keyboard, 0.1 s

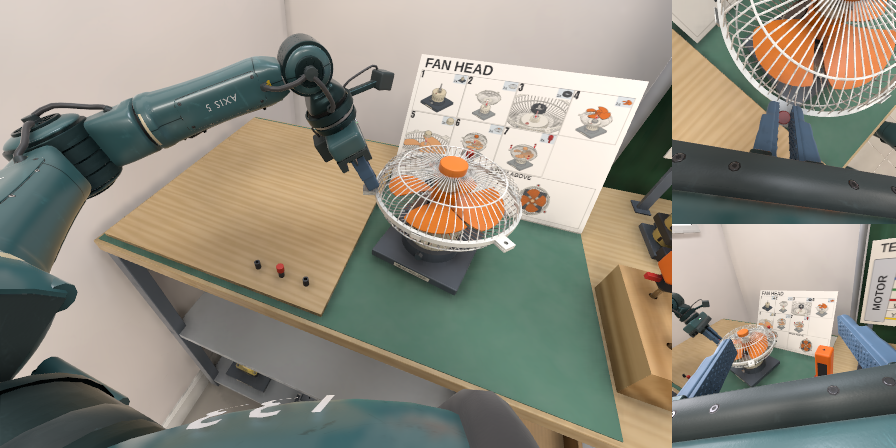R 423 88 73, -12 7 99, 99 -8 13, 110. L 57 316 430, 46 88 6, 14 0 -99, 12. Base. Head 23 45. Camera 1343, 0 70 71, 100 0 0

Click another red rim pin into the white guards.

L> f3 x12
